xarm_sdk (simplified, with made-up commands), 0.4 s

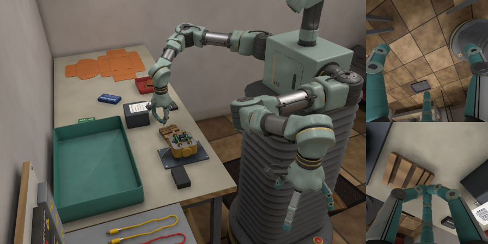R 509 -309 68, 1 0 -100, 1 -100 0, 0, tips 0 -9 146, 6 4 146, -6 4 145. L 425 459 218, 0 0 -100, 0 -100 0, 142, tips 0 82 147, 71 -41 147, -71 -41 147. Base. Camera 942 894 903, -34 -76 -55, -90 43 -4
right.set_servo_cartesian([509.0, -308.9, 67.8, 179.9, -0.3, 0.8])
right.set_gripper_position(0)
right.move_thumb(0.0, -8.8, 146.0)
right.move_index(6.0, 3.8, 145.8)
right.move_middle(-5.5, 4.0, 145.3)
left.set_servo_cartesian([425.3, 458.7, 217.6, 179.9, 0.1, 0.0])
left.set_gripper_position(850)
left.move_thumb(0.0, 82.0, 146.6)
left.move_index(71.1, -41.0, 146.5)
left.move_middle(-71.1, -41.0, 146.5)
base.move(0.0, 0.0, 0.0)

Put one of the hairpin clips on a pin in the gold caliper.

right.set_servo_cartesian([509.4, -309.0, 75.4, 179.9, -0.2, 0.8])
right.set_gripper_position(7)
right.move_thumb(0.0, 4.5, 138.5)
right.move_index(-9.2, -6.6, 134.6)
right.move_middle(7.5, -5.3, 135.1)
left.set_servo_cartesian([425.6, 458.8, 217.5, 179.9, 0.1, 0.0])
